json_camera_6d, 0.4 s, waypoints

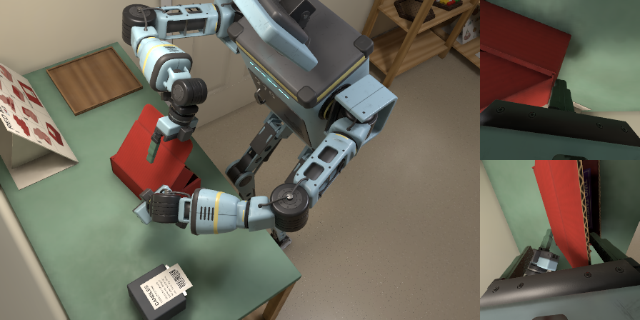R -205 -22 1349, -37 73 58, 61 -28 74, 110. L -273 121 1399, -42 0 91, -71 63 -32, 0. Base. Camera 2128, 11 -57 -81
{"right": {"position": [-0.205, -0.022, 1.349], "rotation": [-0.702, -0.623, 0.345, 0.611, -0.279, 0.741], "gripper": 0.110}, "left": {"position": [-0.273, 0.121, 1.399], "rotation": [0.573, 0.775, 0.267, -0.705, 0.632, -0.322], "gripper": 0.000}, "base": [0.000, 0.000, 0.000]}

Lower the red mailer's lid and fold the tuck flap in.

{"right": {"position": [-0.206, -0.006, 1.375], "rotation": [-0.704, -0.618, 0.350, 0.598, -0.250, 0.761], "gripper": 0.110}, "left": {"position": [-0.273, 0.121, 1.400], "rotation": [0.574, 0.775, 0.266, -0.705, 0.632, -0.321], "gripper": 0.000}, "base": [0.000, 0.000, 0.000]}
